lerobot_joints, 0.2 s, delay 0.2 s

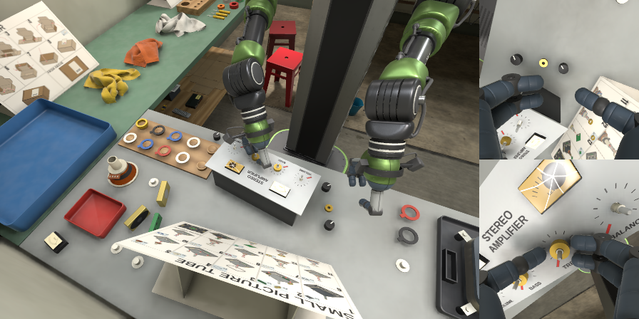R joints -20 1 78 30 -48 131, 481 -26 119, 0 1 -100, -57 -82 -1, 26, tips 0 -23 130, 12 21 131, -12 21 131. L joints -2 -7 95 -25 -55 -139, 482 250 166, 0 0 -100, 86 51 0, 34, tips 0 26 129, 12 -25 130, -12 -25 131. Torso joints 834. Base. Camera 854 176 703, -48 -33 -81, -53 85 -4
{"right_j1.pos": -20.1, "right_j2.pos": 1.4, "right_j3.pos": 77.8, "right_j4.pos": 30.3, "right_j5.pos": -48.1, "right_j6.pos": 130.7, "right_grip.pos": 21, "right_thumb_x.pos": 0.0, "right_thumb_y.pos": -22.6, "right_thumb_z.pos": 129.6, "right_index_x.pos": 11.5, "right_index_y.pos": 20.7, "right_index_z.pos": 130.5, "right_middle_x.pos": -11.5, "right_middle_y.pos": 20.7, "right_middle_z.pos": 130.7, "left_j1.pos": -2.3, "left_j2.pos": -6.9, "left_j3.pos": 94.9, "left_j4.pos": -25.5, "left_j5.pos": -55.3, "left_j6.pos": -138.7, "left_grip.pos": 27, "left_thumb_x.pos": 0.0, "left_thumb_y.pos": 26.0, "left_thumb_z.pos": 129.4, "left_index_x.pos": 11.5, "left_index_y.pos": -24.5, "left_index_z.pos": 130.3, "left_middle_x.pos": -11.5, "left_middle_y.pos": -24.8, "left_middle_z.pos": 131.0, "t1.pos": 834.1, "forward.pos": 0.0, "left.pos": 0.0, "turn_left.pos": 0.0}

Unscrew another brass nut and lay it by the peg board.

{"right_j1.pos": -20.3, "right_j2.pos": 1.4, "right_j3.pos": 77.7, "right_j4.pos": 29.9, "right_j5.pos": -47.9, "right_j6.pos": 130.8, "right_grip.pos": 15, "right_thumb_x.pos": 0.0, "right_thumb_y.pos": -17.7, "right_thumb_z.pos": 129.6, "right_index_x.pos": 11.5, "right_index_y.pos": 15.7, "right_index_z.pos": 130.5, "right_middle_x.pos": -11.5, "right_middle_y.pos": 15.7, "right_middle_z.pos": 130.7, "left_j1.pos": -2.3, "left_j2.pos": -6.9, "left_j3.pos": 94.9, "left_j4.pos": -25.5, "left_j5.pos": -55.3, "left_j6.pos": -138.6, "left_grip.pos": 27, "left_thumb_x.pos": 0.0, "left_thumb_y.pos": 26.5, "left_thumb_z.pos": 128.8, "left_index_x.pos": 11.5, "left_index_y.pos": -23.9, "left_index_z.pos": 130.2, "left_middle_x.pos": -11.5, "left_middle_y.pos": -24.8, "left_middle_z.pos": 130.7, "t1.pos": 834.1, "forward.pos": 0.1, "left.pos": 0.1, "turn_left.pos": 0.0}
